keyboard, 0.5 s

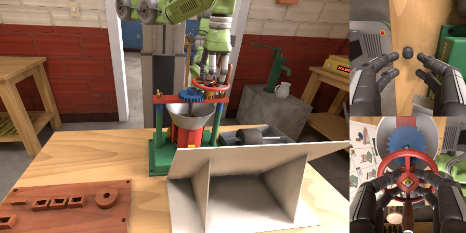R 124 181 547, 0 100 0, -12 0 99, 20, tips 19 -17 145, 18 18 145, -18 19 145, -18 -18 146. L 115 452 710, 0 100 0, 14 0 -99, 32, tips 19 24 146, 18 -24 147, -18 -24 147, -18 24 146. Base. Camera 490, 3 50 86, 100 -5 0

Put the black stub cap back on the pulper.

R> x15 L> f17
